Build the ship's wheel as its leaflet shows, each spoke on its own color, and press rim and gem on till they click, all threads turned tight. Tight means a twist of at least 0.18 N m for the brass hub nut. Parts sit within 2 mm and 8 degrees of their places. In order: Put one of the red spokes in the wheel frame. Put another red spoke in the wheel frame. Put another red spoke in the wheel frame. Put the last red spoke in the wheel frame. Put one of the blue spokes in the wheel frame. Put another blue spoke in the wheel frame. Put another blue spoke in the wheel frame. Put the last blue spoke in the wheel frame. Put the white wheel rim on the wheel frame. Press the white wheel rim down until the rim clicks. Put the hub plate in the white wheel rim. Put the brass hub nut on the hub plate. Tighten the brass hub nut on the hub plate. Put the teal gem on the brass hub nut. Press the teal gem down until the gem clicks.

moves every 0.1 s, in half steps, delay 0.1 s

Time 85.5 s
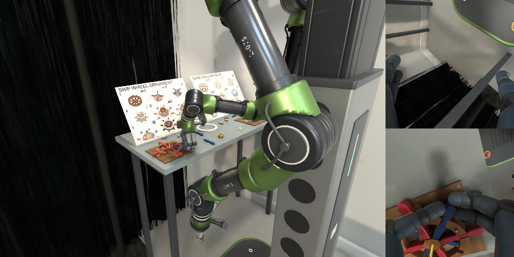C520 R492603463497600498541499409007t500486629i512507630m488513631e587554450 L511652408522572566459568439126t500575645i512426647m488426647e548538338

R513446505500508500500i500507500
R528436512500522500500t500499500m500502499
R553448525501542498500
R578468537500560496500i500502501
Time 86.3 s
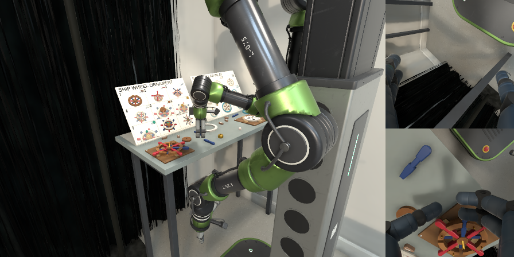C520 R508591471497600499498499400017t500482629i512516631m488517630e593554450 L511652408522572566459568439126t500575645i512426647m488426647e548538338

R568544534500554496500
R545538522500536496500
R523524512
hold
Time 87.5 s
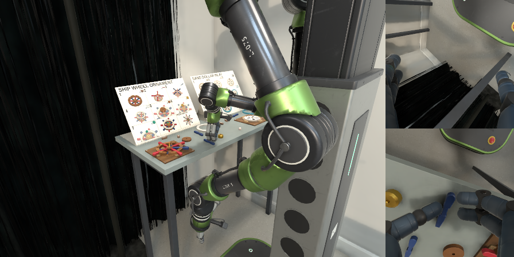C520 R523599478500600500460500408017t500482630i512516631m488516630e600554449 L511652408522572566459568439126t500575645i512426647m488426647e548538338

hold
hold
R503520499500502500500
R503538499
R503546499
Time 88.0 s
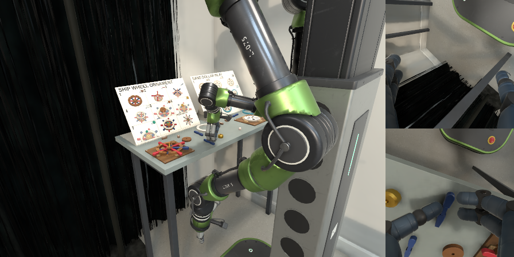C520 R522600478500600500460500408017t500482630i512516631m488516630e600554449 L511651408522572566459568439126t500575645i512426647m488426647e548538338

R501540498
R500524500
hold
hold
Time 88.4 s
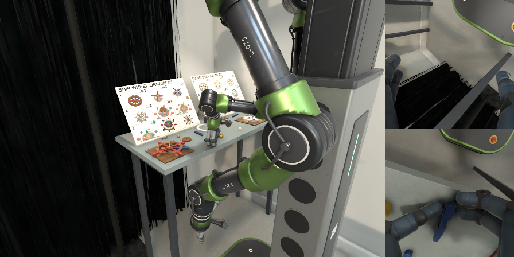C520 R523606478500600500459500409017t500482629i512516631m488516630e600554449 L511651408521572566459568439126t500575645i512426647m488426647e548538338

hold
R501506498t500504501i500495500m500495500
hold
Rt500504501i500495500m500495500
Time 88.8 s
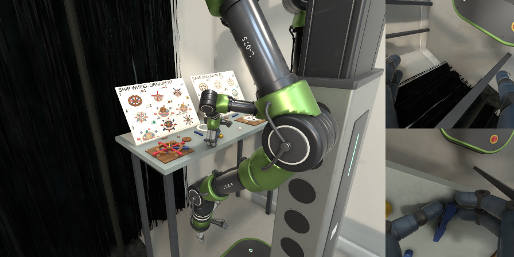C520 R523606478500600501459500409013t500484629i512514631m488514631e600554449 L511652408521572566459568439126t500575645i512426647m488426647e548538338

Rt500504501i500495500m500495500
Rt500499501i500495500m500501500
Rt500498501i500495500m500501500
Rt500500501i500500499m500499499
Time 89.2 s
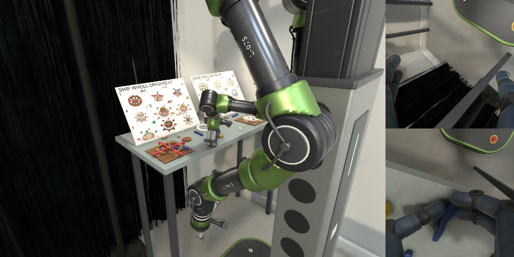C520 R523606478500600500459500409007t500487629i512508631m488513631e600554449 L511652408521572566459568439126t500575645i512426647m488426647e548538338

Rt500502500i500500499m500496499
Ri500500499
hold
hold
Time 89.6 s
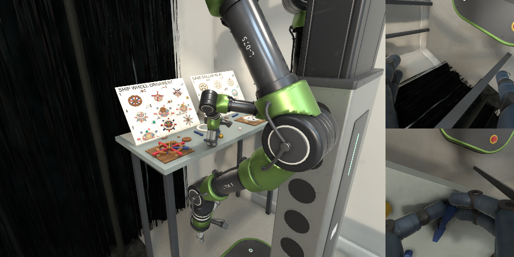C520 R523606478500600500459500409006t500487628i512507630m488512631e600554449 L511651408521572566459568439126t500575645i512426647m488426647e548538338

hold
R500496500
R498484499500502500500
R492468498499510502500
R481450496502520508500
R466436491506536534500
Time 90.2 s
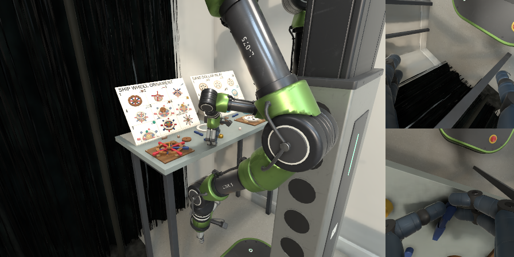C520 R522604477500600500458500409006t500487629i512507630m488512631e600554449 L511651408521572566459568439126t500575645i512426647m488426647e548538338

R450430486510552557500
R436442483505566570500
R422460482493576570500
R414480481479580562500
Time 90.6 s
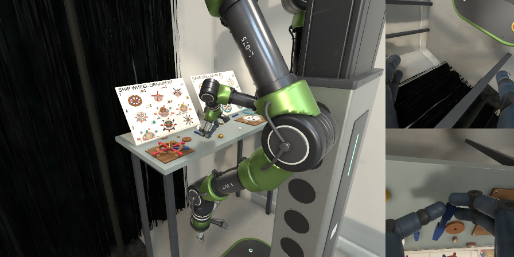C520 R514594476475596508437490423006t500487629i512507630m488512631e601554449 L511651408522572566459568439126t500575645i512426647m488426647e548538338

R408492482468580553500t500503499i500499500
R407498484460578544500
R407500484455574536500
R408500482451572527500
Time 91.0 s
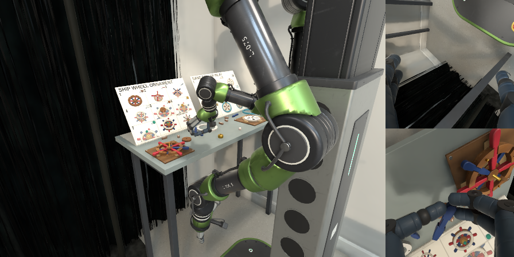C520 R498591473449585513418457461005t500487629i512507630m488512631e596554450 L511651408521572566459568439126t500575645i512426647m488426647e548538338

R408498482448572520500
R407498484446572512500
R405498483444572504500
R405498483445574495500
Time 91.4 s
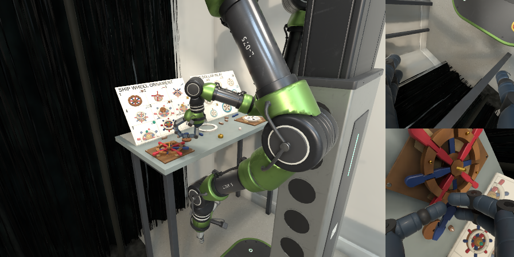C520 R482591470443581513420442512004t500488629i512506630m488512632e583554451 L511651408521572566459568439126t500575645i512426647m488426647e548538338

R404496482444574488500
R403496484448576474500
R404498485454576461500
R419508487465566449500
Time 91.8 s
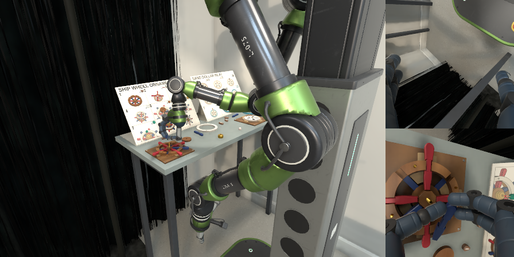C520 R466592467453588509433458561004t500488629i512506630m488512632e564549456 L511652408521572566459568439126t500575645i512426647m488426647e548538338

R436520490476554443500
R451530492481542442500
R465534493488532451500
R477536496492522463500
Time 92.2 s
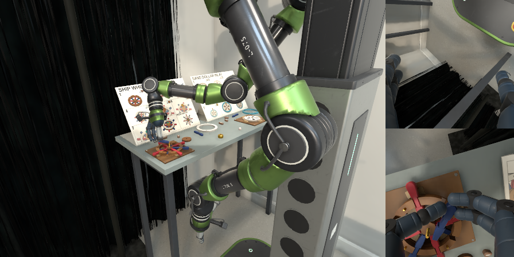C520 R454595465485599505451489586004t500488629i512506630m488512632e538536461 L510652408522572566459568439126t500575645i512426647m488426647e548538338

R490526497496512479500
hold
R504504498499502497500
hold
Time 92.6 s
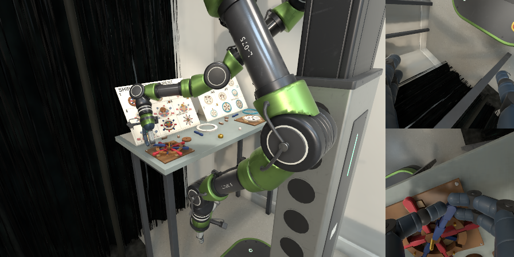C520 R451600464502600502459499591004t500488629i512506630m488512632e525524463 L510652408522572566459568439126t500575645i512426647m488426647e548538338

hold
hold
R502500501503496499500
R503502499504494500500
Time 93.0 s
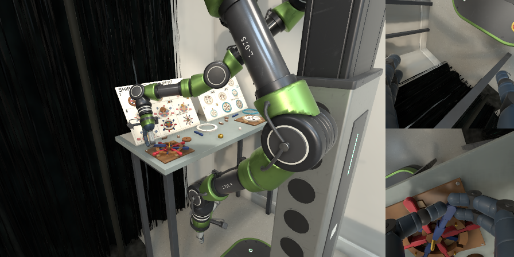C520 R451600464503600502459500591004t500488629i512506630m488512632e525524463 L511652408522572566459568439126t500575645i512426647m488426647e548538338

R504508500
R504514500504498500500
R503516499
R503514499
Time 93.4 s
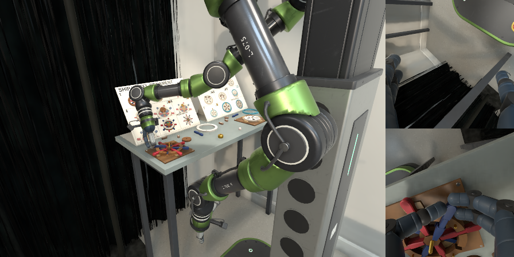C520 R452602464503600504457498590004t500488629i512506630m488512632e525523463 L511652408522572566459568439126t500575645i512426647m488426647e548538338

hold
R503504499
hold
hold
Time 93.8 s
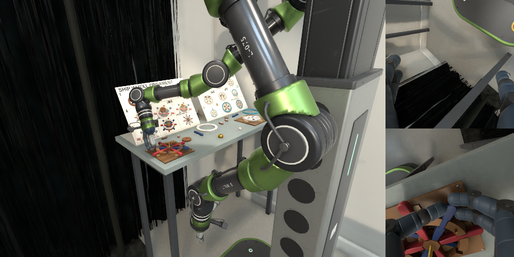C520 R452603464503600505457497590004t500488629i512506630m488512632e524523462 L511652408522572566459568439126t500575645i512426647m488426647e548538338

hold
hold
hold
R504498500
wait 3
Rt500501499
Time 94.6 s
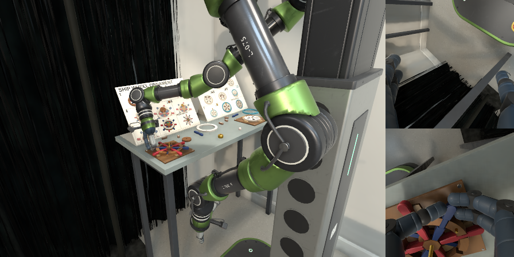C520 R452603464503600505457497590004t500488629i512506630m488512632e524523462 L511652408522572566459568439126t500575645i512426647m488426647e548538338

R502496501m500499500
R503492499t500499500i500501500m500501500
R503488499t500498500i500503500m500502500
R503478499t500496500i500504500m500504499
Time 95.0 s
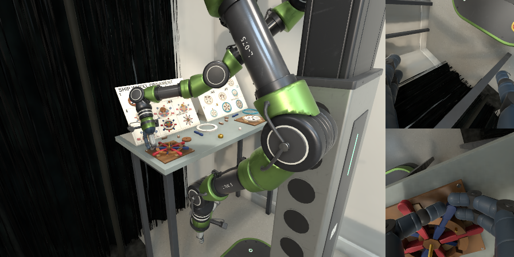C520 R452603464503600505457497590006t500487629i512507630m488513632e524523462 L511652408522572566459568439126t500575645i512426647m488426647e548538338

R503464502499500502500t500495500i500505500m500505500
R513448510500504512500t500497500i500508500m500503499
R524438522502510520500i500506501
R545446541501520522500
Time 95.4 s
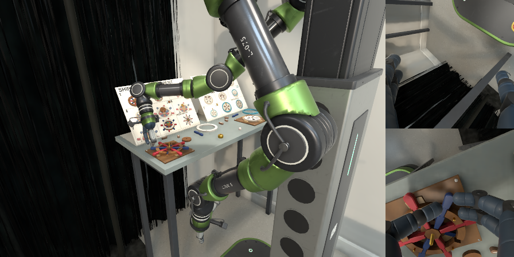C520 R452597465499600504458496591016t500482629i512514630m488517631e527526462 L510652408522572566459568439126t500575645i512426647m488426647e548538338

R565466562500530519500i500502501
R583486583500540516500
R597496600499548513500m500499500
R605498609501554510500
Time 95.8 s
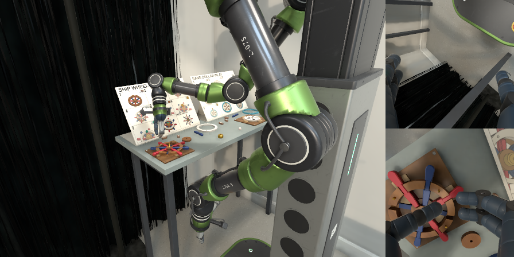C520 R462591475489599506475491597017t500482629i512516631m488517631e544539464 L511652408522572566459568439126t500575645i512426647m488426647e548538338

R608500611500556507500
R608500611502556504500
R608500611502556504500
R606498610504556505500
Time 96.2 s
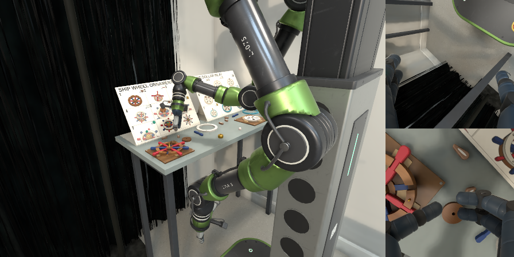C520 R480591494487599510508491599017t500482629i512516631m488516631e561547466 L511652408522572566459568439126t500575645i512426647m488426647e548538338

R606500610507556509500
R606500610511554509500
R606500610513554510500
R606498610513556510500
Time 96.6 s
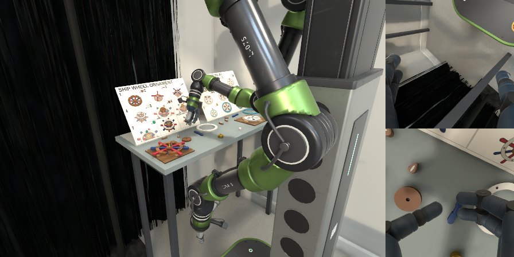C520 R498591513487598518539489591017t500482629i512516631m488516631e575551465 L511652408522572566459568439126t500575645i512426647m488426647e548538338

R605498609514556508500
R605500609516556508500
R605500609518556506500
R605500609518554506500
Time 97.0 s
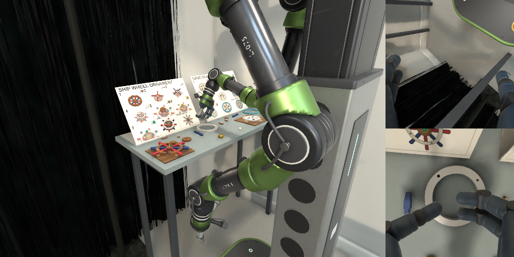C520 R515591532490595529567485573017t500482629i512516631m488516631e583553462 L511652408522572566459568439126t500575645i512426647m488426647e548538338

R605500609516554505500
R604500611517556503500
R604500611518556501500
R603500613519556500500
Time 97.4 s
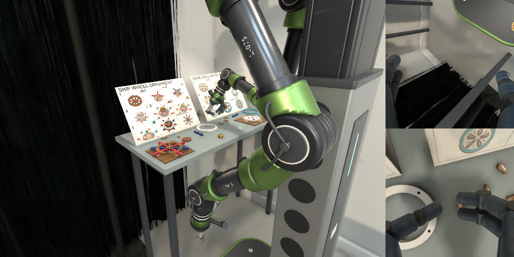C520 R533591551498592539587482547017t500482629i512516631m488516631e587553462 L511651408522572566459568439126t500575645i512426647m488426647e548538338

R601498612519556500500
R601498612518556497500
R600500609516554496500
R591508601516550496500
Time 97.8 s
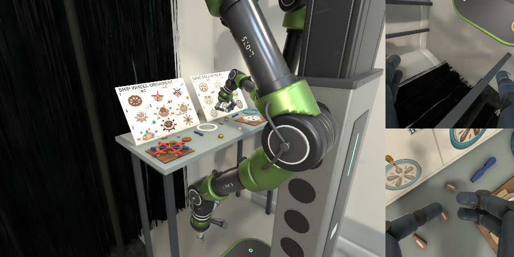C520 R551591570512588546597479515017t500482629i512516631m488516631e588553465 L511651408521572566459568439126t500575645i512426647m488426647e548538338

R579518587515542495500
R555526563510532494500
R536528540508520495500
R517520522
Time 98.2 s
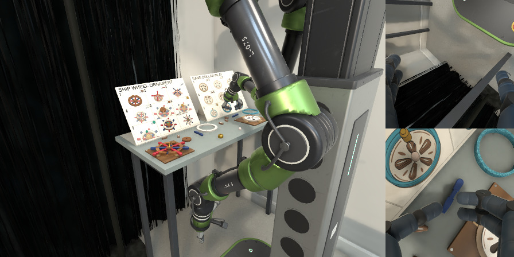C520 R564595583525584547597476490017t500482629i512516631m488516631e588552472 L511651408521572566459568439126t500575645i512426647m488426647e548538338

R508510510503504499500
hold
hold
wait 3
R498500496
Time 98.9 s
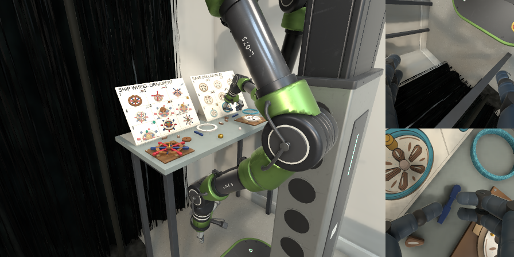C520 R565597586527583548596476487017t500482629i512516631m488516631e587551473 L511652408521572566459568439126t500575645i512426647m488426647e548538338

hold
hold
hold
R499510495
R497522489500502500500
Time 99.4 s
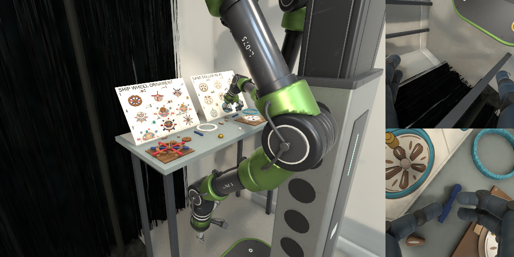C520 R565597585527583548596476487017t500482629i512516631m488516631e587551473 L511652408521572566459568439126t500575645i512426647m488426647e548538338

R497534489
R498534492
R499530497
R499522497
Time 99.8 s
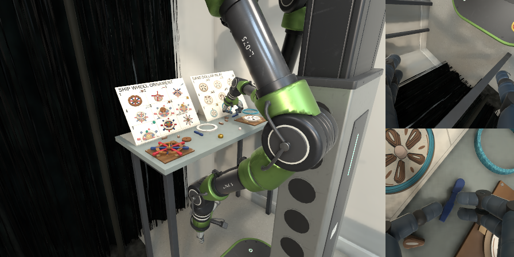C520 R565601584528583548596476486017t500482629i512516631m488516631e588552472 L511652408521572566459568439126t500575645i512426647m488426647e548538338

R504512493
R510504487
R514500485
R515500483
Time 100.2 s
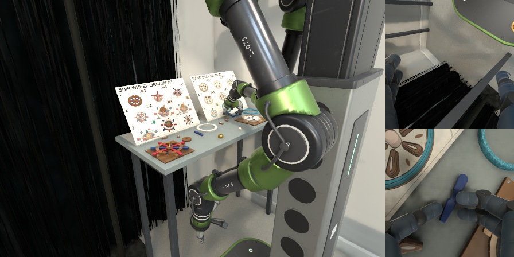C520 R565604583528583548596476486017t500482629i512516631m488516631e588552471 L511652408521572566459568439126t500575645i512426647m488426647e548538338

R514500485
R512498488
R509486493
R505476496
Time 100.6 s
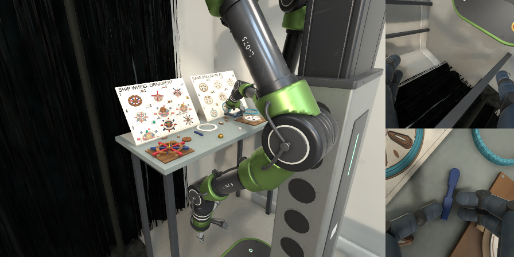C520 R567605581528583548596476486017t500482629i512516631m488516631e589552468 L511652408521572566459568439126t500575645i512426647m488426647e548538338

R501472498
R500478500
R501486503497498501500
R501492505492498505500
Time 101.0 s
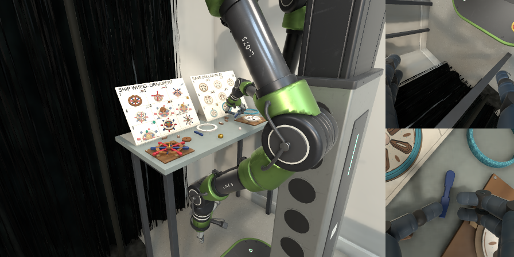C520 R568601581528583548596476486017t500482629i512516631m488516631e589553468 L511652408521572566459568439126t500575645i512426647m488426647e548538338

R503496511486496508500
R504498516478494513500
R508498521470490515500
R511496525466488517500
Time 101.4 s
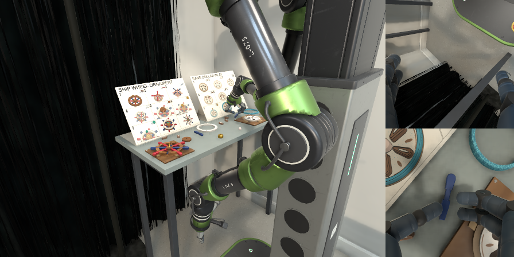C520 R568600582524587542597479490017t500482629i512516631m488516631e589551473 L511651408521572566459568439126t500575645i512426647m488426647e548538338

R511496528464488518500
R509496528464488518500
R509496528462488517500
R509496528463490515500
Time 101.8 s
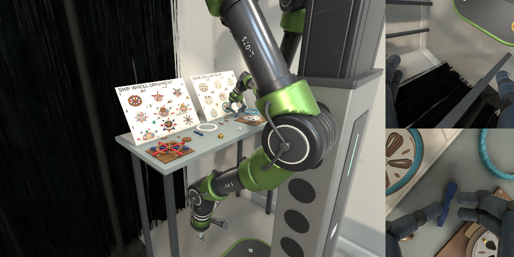C520 R569601586512596525599488500017t500482629i512516631m488516631e589547487 L511651408521572566459568439126t500575645i512426647m488426647e548538338

R509494524466490514500
R507496520472492511500
R504496512479494508500
R503496507
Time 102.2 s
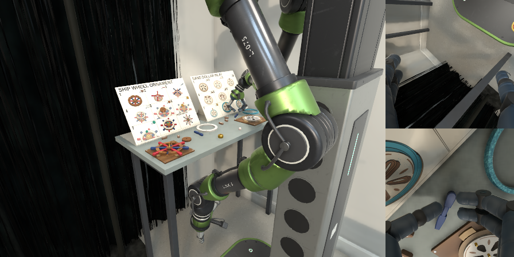C520 R570600591503600506600497507017t500482629i512516631m488516631e591538503 L511651408521572566459568439126t500575645i512426647m488426647e548538338

R502496501493498503500
R500496500
hold
hold
